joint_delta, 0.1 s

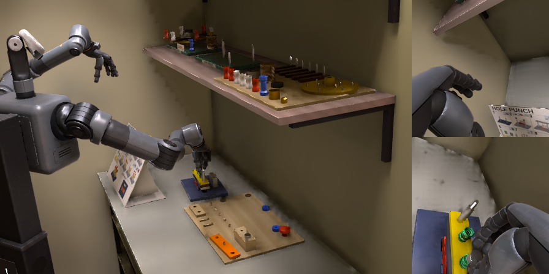R joints 31 52 -41 87 45 -50 28, 658 -299 940, -3 1 -100, 99 15 -3, 19, tips 16 29 124, 25 64 125, 6 64 125, -13 41 60. L joints 82 58 -44 117 71 -102 69, 556 87 1356, 0 0 -100, -100 0 0, 96, tips 17 13 122, 29 -106 123, 6 -107 125, -18 -107 121. Torso joints 783. Base. Camera -1045 -1360 1779, 81 49 -33, 49 -87 -7

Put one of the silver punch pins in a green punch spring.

R502521514532514475504507t500496500i501505500m500505500r500499503 L500500500501500500500500 B500500500
